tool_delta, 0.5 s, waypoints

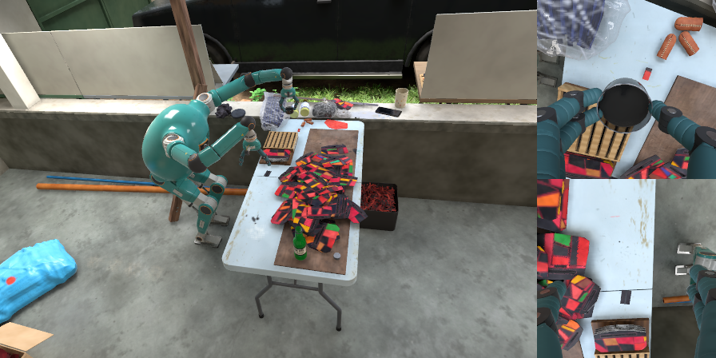R -195 1108 1400, 0 100 -1, -97 0 22, 126, tips 0 -75 145, 12 74 147, -12 74 146. L 6 1139 1958, 1 100 0, 100 -1 3, 48, tips 0 32 145, 12 -33 146, -12 -33 147. Base. Camera 1312, -7 66 75, 99 11 0

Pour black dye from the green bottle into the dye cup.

R501500500t500500501i500500500m500500500 L499500500500500500485t500492498i500506499m500508499 B500500500
